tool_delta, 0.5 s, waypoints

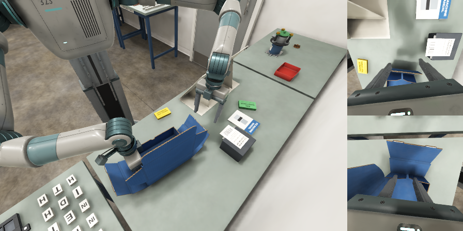R -156 642 240, 2 100 -2, -56 3 83, 56. L 151 581 471, -4 99 -11, 79 -4 -61, 97. Base. Camera 723, -1 78 63, 100 1 0

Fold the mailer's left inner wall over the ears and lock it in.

R500504510499500500501 L509512555501499490500 B500500500
